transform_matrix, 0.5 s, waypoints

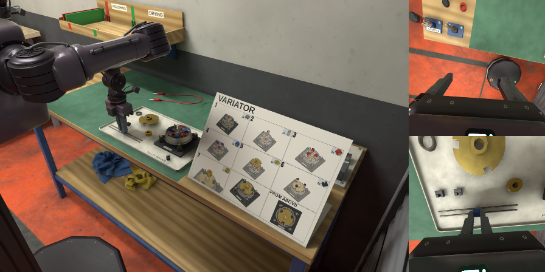R 427 -47 31, -1 -1 -100, -11 -99 1, 14. L 360 453 280, 0 0 -100, 0 -100 0, 110. Base. Camera -254 -843 661, 71 43 -56, 52 -86 0
right matrix: 0.993 -0.115 -0.006 0.427 -0.115 -0.993 -0.007 -0.047 -0.005 0.008 -1.000 0.031; gripper: 0.014
left matrix: 1.000 0.000 -0.003 0.360 0.000 -1.000 -0.002 0.453 -0.003 0.002 -1.000 0.280; gripper: 0.110
base: 0.000 0.000 0.000

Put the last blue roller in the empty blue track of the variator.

right matrix: 0.875 -0.484 0.000 0.439 -0.484 -0.875 -0.006 -0.085 0.003 0.005 -1.000 0.087; gripper: 0.000
